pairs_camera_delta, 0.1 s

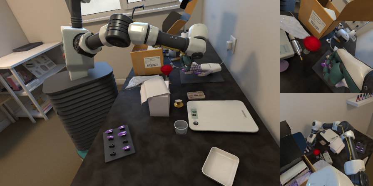R 245 -120 786, 19 83 52, -10 -51 85, 0, tips 19 35 107, 19 55 107, 7 44 67, -10 42 60, -22 41 55. Base. Camera 1195, -16 -82 -55

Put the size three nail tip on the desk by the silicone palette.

position x=+0 y=+15 z=-13 rotation rx=-1.1 ry=-4.6 rz=-4.6 thumb thumb_x=+0 thumb_y=+2 thumb_z=-1 index index_x=+0 index_y=-2 index_z=+0 middle middle_x=+0 middle_y=+0 middle_z=+0 ring ring_x=+0 ring_y=+0 ring_z=+0 little little_x=+1 little_y=+0 little_z=+0 | base forward=+0 left=+0 turn_left=+0.0
